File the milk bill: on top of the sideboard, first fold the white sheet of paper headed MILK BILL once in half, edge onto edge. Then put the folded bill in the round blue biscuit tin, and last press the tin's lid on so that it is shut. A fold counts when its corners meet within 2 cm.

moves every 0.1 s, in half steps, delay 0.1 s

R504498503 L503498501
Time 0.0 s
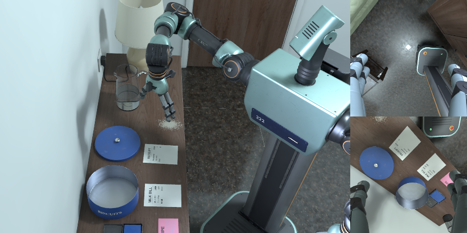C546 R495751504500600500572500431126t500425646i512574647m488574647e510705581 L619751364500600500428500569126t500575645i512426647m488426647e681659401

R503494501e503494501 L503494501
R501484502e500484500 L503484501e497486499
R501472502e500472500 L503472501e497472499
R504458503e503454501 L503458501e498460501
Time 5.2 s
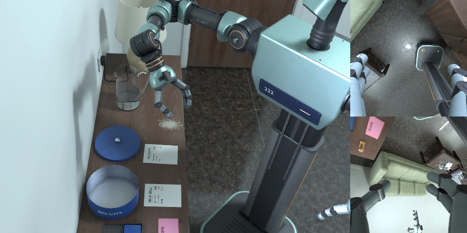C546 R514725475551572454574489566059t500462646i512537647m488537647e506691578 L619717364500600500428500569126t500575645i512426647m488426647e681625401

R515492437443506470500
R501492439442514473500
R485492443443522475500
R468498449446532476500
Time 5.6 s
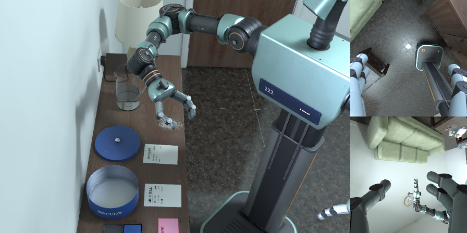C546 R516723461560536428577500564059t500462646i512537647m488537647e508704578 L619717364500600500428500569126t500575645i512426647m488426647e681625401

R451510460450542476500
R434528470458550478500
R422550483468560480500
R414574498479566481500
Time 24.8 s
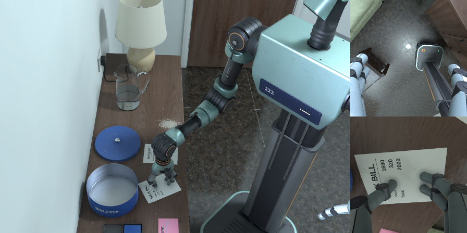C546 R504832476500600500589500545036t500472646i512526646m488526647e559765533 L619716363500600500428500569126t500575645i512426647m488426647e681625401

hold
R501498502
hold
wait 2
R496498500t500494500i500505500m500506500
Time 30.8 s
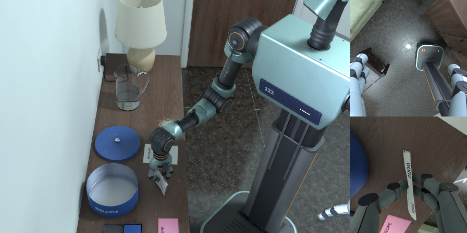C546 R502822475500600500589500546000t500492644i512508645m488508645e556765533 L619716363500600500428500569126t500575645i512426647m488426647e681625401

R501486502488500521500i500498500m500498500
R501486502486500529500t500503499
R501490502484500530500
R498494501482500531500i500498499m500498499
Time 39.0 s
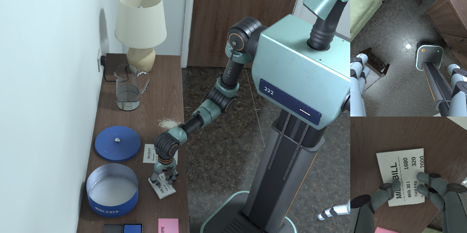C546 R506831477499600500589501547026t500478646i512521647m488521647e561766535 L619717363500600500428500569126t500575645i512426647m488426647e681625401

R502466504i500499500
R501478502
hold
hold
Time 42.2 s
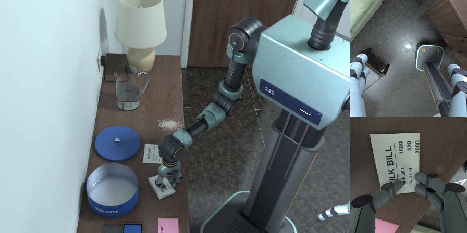C546 R511830472500600500587500550019t500481645i512518646m488518647e565766530 L619717363500600500428500569126t500575645i512426647m488426647e681625401

R501520502
R499512503
R499508503
hold
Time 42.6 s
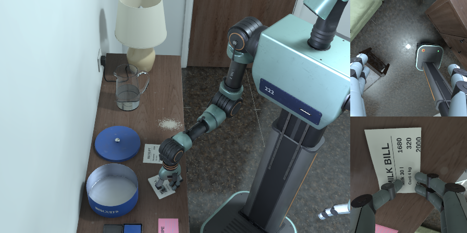C546 R511834472500600500587500550019t500481645i512518646m488518647e565766529 L619716364500600500428500569126t500575645i512426647m488426647e681625401

R501504502
R501494502
R500482504
R499470507
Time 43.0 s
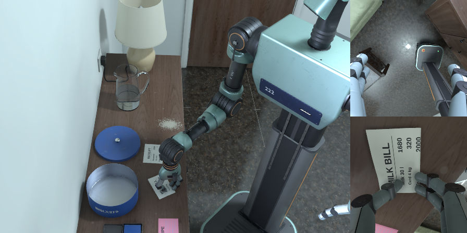C546 R511833472500600500587500550019t500481645i512518646m488518647e565766529 L619717363500600500428500569126t500575645i512426647m488426647e681625401

R498462510
R495466516
R490472521
R492484515
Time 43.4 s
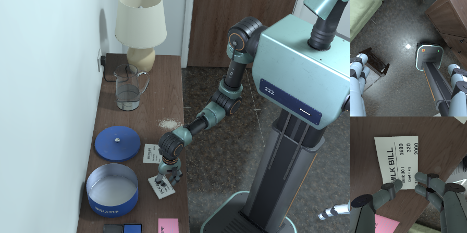C546 R510826474500600500587500550019t500481645i512518646m488518647e565766531 L619716363500600500428500569126t500575645i512426647m488426647e681625401

hold
hold
hold
R501500502500530500500t500495500i500504500m500505500
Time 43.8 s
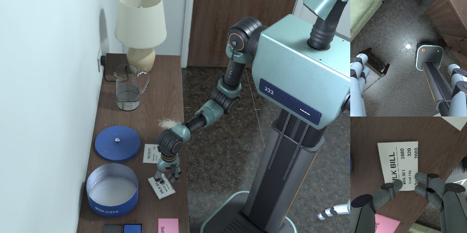C546 R509825475500600500587500550019t500481645i512518646m488518647e564766533 L619717363500600500428500569126t500575645i512426647m488426647e681625401

R501500502500564500500t500487500i500513500m500513500
R501498502500592500500t500479500i500521500m500521500
R501498502499606498500t500475500i500526500m500526500
R501498502499610498500t500473500i500528500m500528500
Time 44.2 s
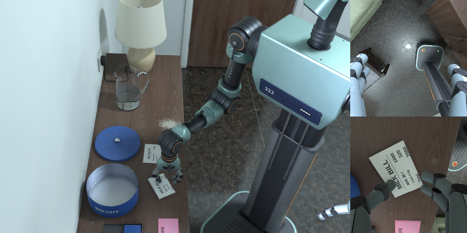C546 R509825475500600500600500503048t500466645i512532647m488532647e564766533 L619716363500600500428500569126t500575645i512426647m488426647e681625401

R499500503500610500500t500474500i500528500m500527499
R501500502500610500500t500480500i500521500m500522499
R501500502500612500500t500487500i500513499
R501498502500614500500t500493499
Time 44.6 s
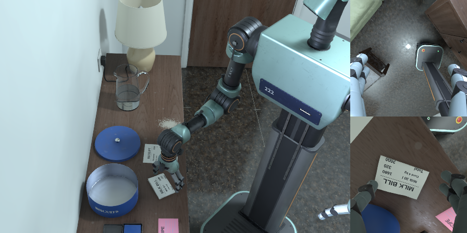C546 R509825475500600500571500430108t500437646i512563647m488562647e563766533 L619717363500600500428500569126t500575645i512426647m488426647e681625401

R501498502500612500500
R501498502500614500500t500499500i500501500
R501498502499614498500
R501498502499614498500
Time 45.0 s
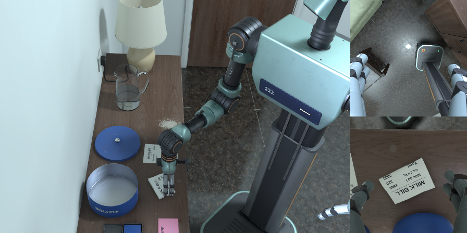C546 R509825475500600500498500400116t500433645i512566646m488566647e564766533 L619717363500600500428500569126t500575645i512426647m488426647e681625401

R499498503500612500500
R501500502500612500500
R501500502500612500500
R501500502500614500500
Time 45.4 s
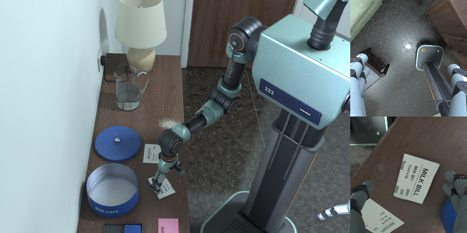C546 R509825475500600500426500433116t500433646i512566647m488566647e563766533 L619717363500600500428500569126t500575645i512426647m488426647e681625401

R501498502500608500500
R501498502500598500500
R501498502500582500500
R496500502500556500500
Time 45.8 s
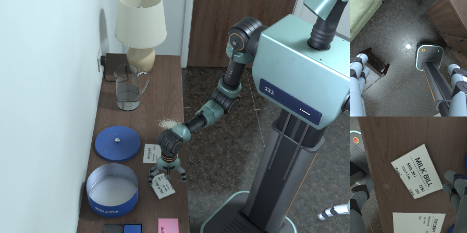C546 R509825475500600500400500501116t500433646i512566647m488566647e564766533 L619717363500600500428500569126t500575645i512426647m488426647e681625401

R494500501500536500500
R489500501500530500500
R487500500500532500500
R487500500500534500500
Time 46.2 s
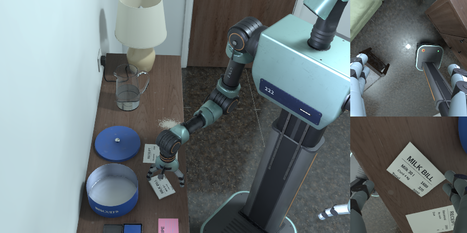C546 R507825475500600500405500530116t500433646i512566647m488566647e562766533 L619717363500600500428500569126t500575645i512426647m488426647e681625401

R487502502500534500500
R487502502498534501500
R485502501498536501500
R487502500500536500500
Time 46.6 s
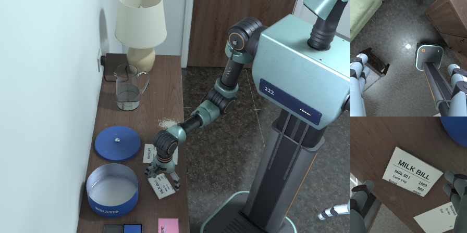C546 R505826475500600500415500553116t500433646i512566647m488566647e560766533 L619717363500600500428500569126t500575645i512426647m488426647e681625401

R487500500500536500500
R487500500500536500500
R487502500500536500500
R489502501500532500500
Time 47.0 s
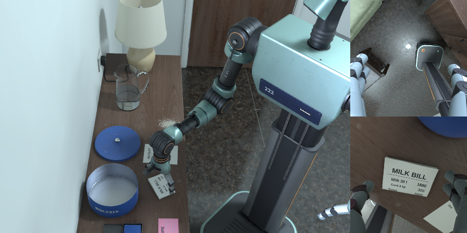C546 R502827474500600500432500573116t500433646i512566647m488566647e557765532 L619717363500600500428500569126t500575645i512426647m488426647e681625401

R489500501500528500500
R492500502500524500500
R494502501500520500500
R496512502
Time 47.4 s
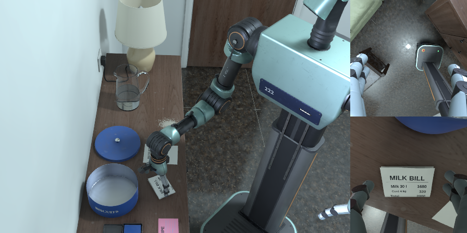C546 R499827474500600500448500585116t500433646i512566647m488566647e555765531 L619716363500600500428500569126t500575645i512426647m488426647e681625401

R498520501498504501500
R501522502
R503520501500500500500
R501516502
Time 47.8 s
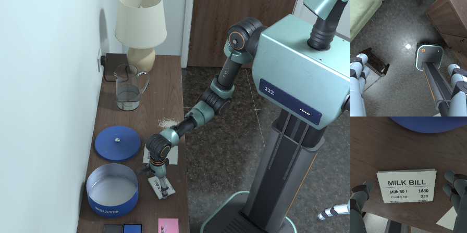C546 R499831474500600500451500587116t500433646i512566647m488566647e554765531 L619716363500600500428500569126t500575645i512426647m488426647e681625401

R500508500
hold
R501500502
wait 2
Rt500505500i500494500m500493500
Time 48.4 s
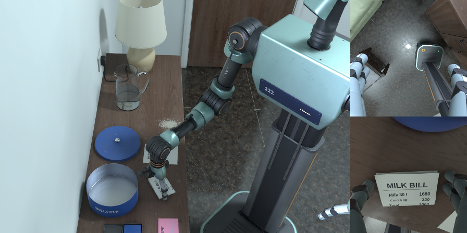C546 R499833474500600500451500587116t500433646i512566647m488566647e555765530 L619716363500600500428500569126t500575645i512426647m488426647e681625401

Ri500493500
Rt500505500i500493500m500493500
Rt500505500i500494500m500495500
Rt500505500
Rt500505500
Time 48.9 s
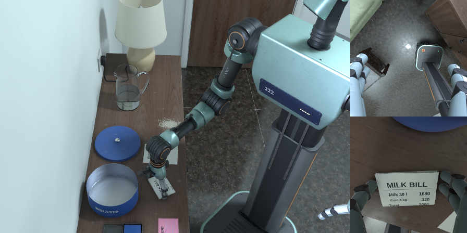C546 R499833474500600500451500587102t500439646i512559647m488558647e555765530 L619717363500600500428500569126t500575645i512426647m488426647e681625401

Rt500502500
hold
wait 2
Rt500495500i500505500m500505500
Rt500490500i500510500m500509500
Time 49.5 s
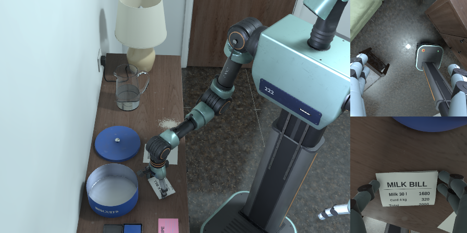C546 R499833474500600500451500587096t500443646i512556647m488557647e555765530 L619717363500600500428500569126t500575645i512426647m488426647e681625401

R501490502m500509500
R501482502
R501474502
R502470504
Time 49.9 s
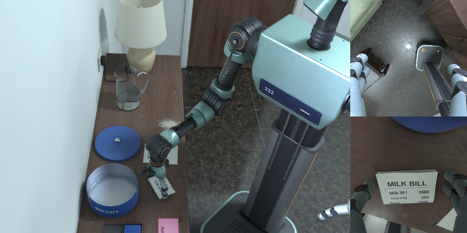C546 R499831474500600500451500587115t500433646i512566647m488566647e555765531 L619717363500600500428500569126t500575645i512426647m488426647e681625401

R509476505500502500500
R514490506500504500500
R512508505
R506520504
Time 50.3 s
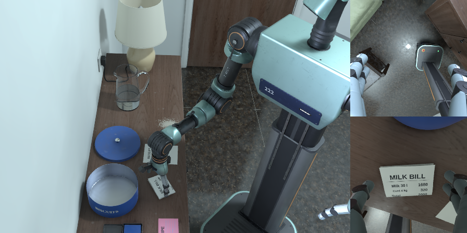C546 R501828475500600500452500588116t500433646i512566647m488566647e556765532 L619716363500600500428500569126t500575645i512426647m488426647e681625401

R501524502
R500520500
R498514501
R501510502
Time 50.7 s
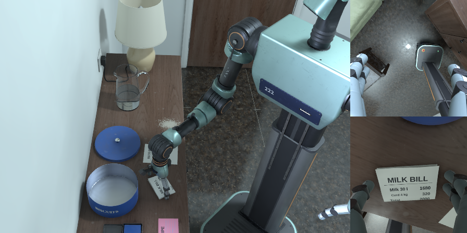C546 R501832475500600500452500588116t500433646i512566647m488566647e556765531 L619717363500600500428500569126t500575645i512426647m488426647e681625401

hold
R501500502
hold
hold
Rt500505500i500494500m500494500
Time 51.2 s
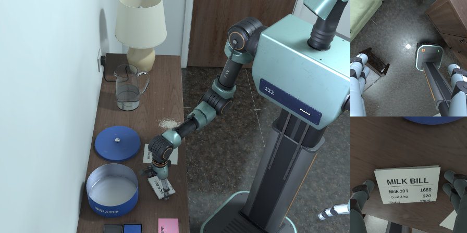C546 R501833475500600500452500588116t500433646i512566647m488566647e556765531 L619716363500600500428500569126t500575645i512426647m488426647e681625401

Rt500504500i500493500m500493500
Rt500504500m500493500
Rt500504500i500494500m500494500
Rt500504500i500496500m500496500
Rt500504500
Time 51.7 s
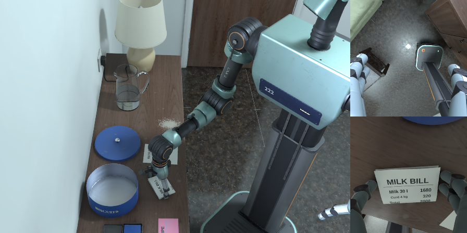C546 R501833475500600500452500588103t500438646i512559647m488558647e556765531 L619717363500600500428500569126t500575645i512426647m488426647e681625401

Rt500503499
hold
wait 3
Rt500491500i500509500m500509500
Rt500490500i500510500m500510500
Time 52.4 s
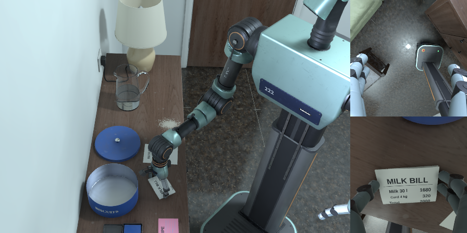C546 R501833475500600500452500588096t500443645i512556647m488556647e556765531 L619717363500600500428500569126t500575645i512426647m488426647e681625401

R497500499
R492500497
R488498495
R487500495
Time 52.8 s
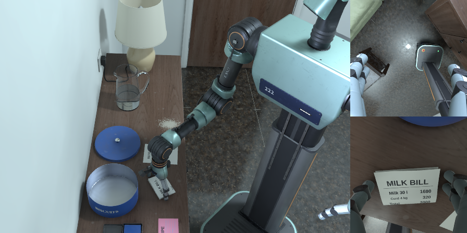C546 R500833474500600500452500588115t500433645i512566647m488565647e556765530 L619716363500600500428500569126t500575645i512426647m488426647e681625401

R489500496
R494500496
R498500501
hold
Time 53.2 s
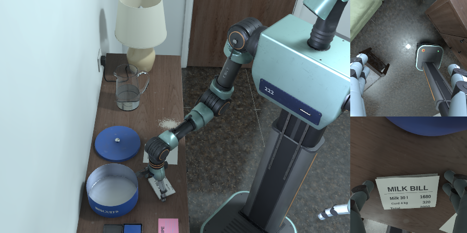C546 R498834473500600500452500588116t500433645i512566647m488566647e554765529 L619717363500600500428500569126t500575645i512426647m488426647e681625401

hold
hold
Rt500509500i500494500m500493500
hold
Ri500494500m500493500
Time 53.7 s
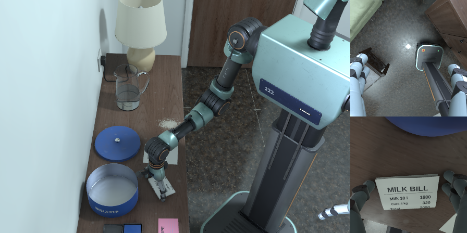C546 R498834473500600500452500588109t500437645i512563647m488563647e554765529 L619716363500600500428500569126t500575645i512426647m488426647e681625401

Rt500505500i500494500m500495500
Rt500504500
hold
Rt500500501
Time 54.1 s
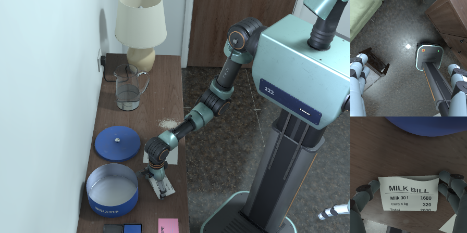C546 R498834473500600500452500588096t500443645i512557647m488557647e554765529 L619716363500600500428500569126t500575645i512426647m488426647e681625401

Rt500499500
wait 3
R500488500i500499500
R500476500498500501500
R496460502
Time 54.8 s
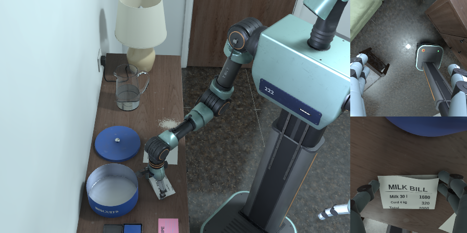C546 R498832473500600500452500588096t500443645i512556647m488557647e554765529 L619717363500600500428500569126t500575645i512426647m488426647e681625401

R497446504497500504500
R496428500497498504500
R496420500497498504500
R488414499498498505500
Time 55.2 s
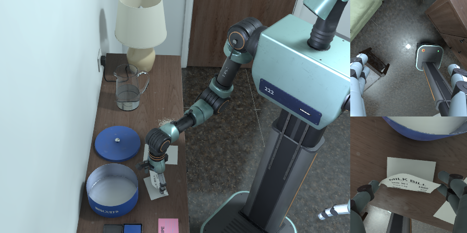C546 R497820473498600498452500588096t500443645i512556647m488556647e553765531 L619716364500600500428500569126t500575645i512426647m488426647e681625401

R485416501498500505500
R473422495496500504500
R459428494496498506500
R443442493496498506500
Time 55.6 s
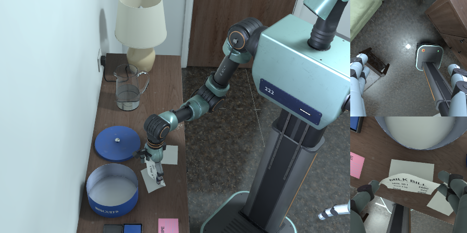C546 R492803472493600496451500587096t500443645i512556647m488556647e548763533 L619717363500600500428500569126t500575645i512426647m488426647e681625401

R430458490496498506500
R423474489496498506500
R422486487496498506500
R429494488496500506500
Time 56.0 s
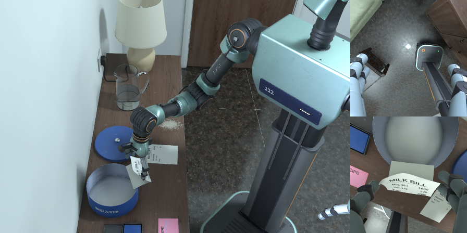C546 R477796469489599494450500587096t500443645i512556647m488556647e537759531 L619716363500600500428500569126t500575645i512426647m488426647e681625401

R434496488496500506500
R446498491
R459498494497500504500
R477498498
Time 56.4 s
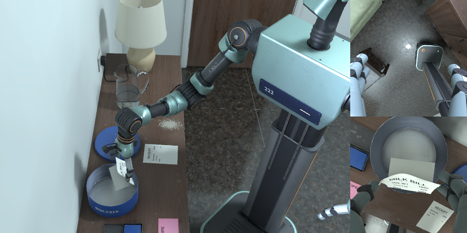C546 R464795467486599492450500586096t500443645i512556647m488556647e529755526 L619716363500600500428500569126t500575645i512426647m488426647e681625401

hold
hold
hold
hold
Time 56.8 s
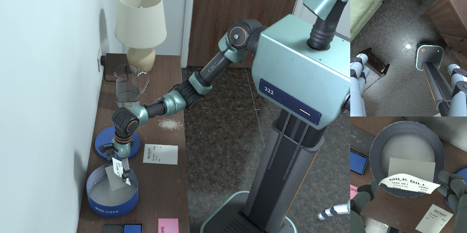C546 R462795467485599491450500587096t500443645i512556647m488556647e527754526 L619716364500600500428500569126t500575645i512426647m488426647e681625401

hold
hold
hold
hold
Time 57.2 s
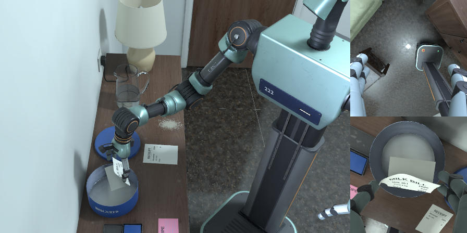C546 R462795467485599491450500587096t500443645i512556647m488556647e527754526 L619716363500600500428500569126t500575645i512426647m488426647e681625401

hold
hold
R496514497
R491530495
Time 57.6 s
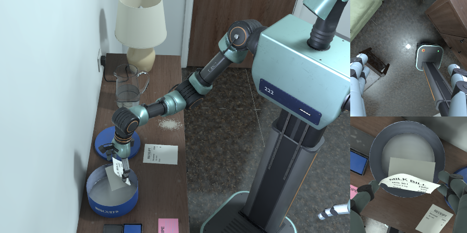C546 R462796467485598491450500587096t500443645i512556647m488556647e527754526 L619716364500600500428500569126t500575645i512426647m488426647e681625401

R490548494500498500500
R490556494
R496564496
R497566499
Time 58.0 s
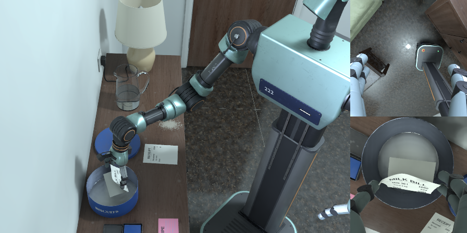C546 R460806465486599491449500586096t500443645i512556647m488556647e528755523 L619716363500600500428500569126t500575645i512426647m488426647e681625401

R495566498
R486560494
R476554487
R471546483
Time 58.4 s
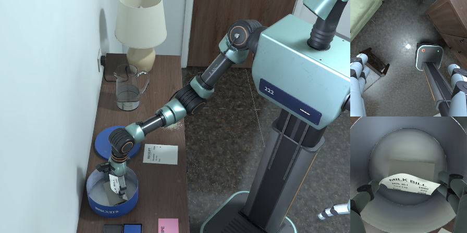C546 R458820464486599491449500586096t500443645i512556647m488556647e528754519 L619716364500600500428500569126t500575645i512426647m488426647e681625401

R477540485
R485536492
R493530499
R498520501
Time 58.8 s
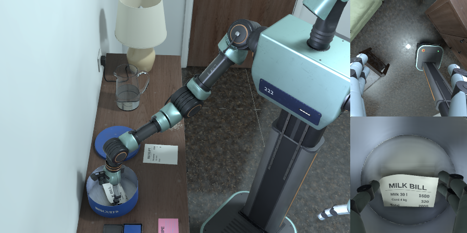C546 R453829461486599491449500586096t500443645i512556647m488556647e524750511 L619717363500600500428500569126t500575645i512426647m488426647e681625401

R501510502
hold
hold
hold
Rt500492500i500509500m500508500
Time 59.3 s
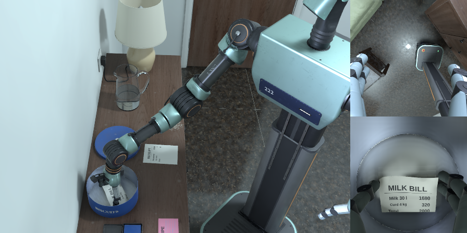C546 R453832461485599491449500586096t500443645i512556647m488556647e523749509 L619716364500600500428500569126t500575645i512426647m488426647e681625401

Rt500490500i500510500m500510500
Ri500509500
R501496502t500496500
R501488502
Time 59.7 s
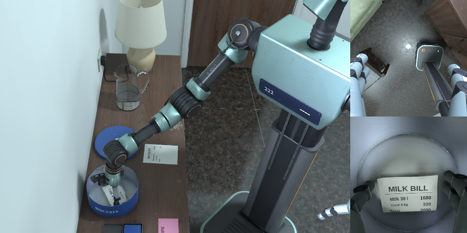C546 R453832461485599491449500586115t500433645i512565647m488565647e523749510 L619716363500600500428500569126t500575645i512426647m488426647e681625401

R503476501
R504460504
R507444505
R507428505
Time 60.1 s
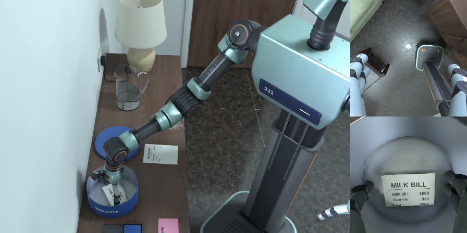C546 R453826461485599491449500586116t500433645i512566647m488566647e524750512 L619717363500600500428500569126t500575645i512426647m488426647e681625401

R507418505
R507418505
R507424505
R504434504
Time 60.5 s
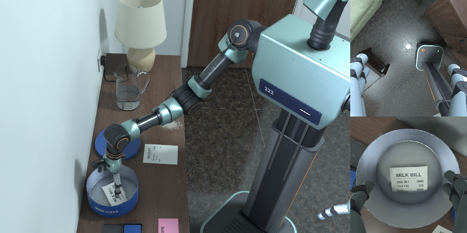C546 R455809462485598491449500586116t500433645i512566647m488566647e525752517 L619716364500600500428500569126t500575645i512426647m488426647e681625401

R504446504
R504468503
hold
hold
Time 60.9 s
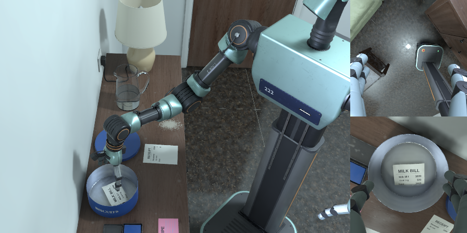C546 R455800462485599491449500586116t500433645i512566647m488566647e524752519 L619716363500600500428500569126t500575645i512426647m488426647e681625401

hold
R501498529500502504500t500510500i500492500m500492500
R500498558501504506500t500513500i500489500m500488500
R499500583501506511500t500512500i500489500m500489500
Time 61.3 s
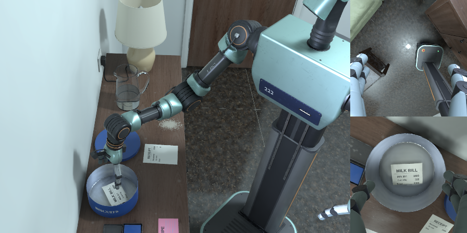C546 R455800466483598492450499587108t500437645i512562647m488562647e524752521 L619717363500600500428500569126t500575645i512426647m488426647e681625401

R499498597501508511500t500507500i500489500m500489500
R500500607502508513500t500504500i500489500m500489500
R498500604500508513500t500503500i500489500m500489500
R500502603502508513500t500505500i500489500m500489500
